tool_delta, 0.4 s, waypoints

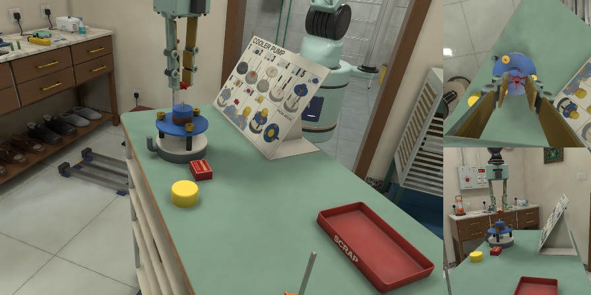R -86 282 834, 0 100 0, 62 1 78, 38. Camera 499, 4 50 86, 100 -8 0

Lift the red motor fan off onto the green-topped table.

R610548612499500517490
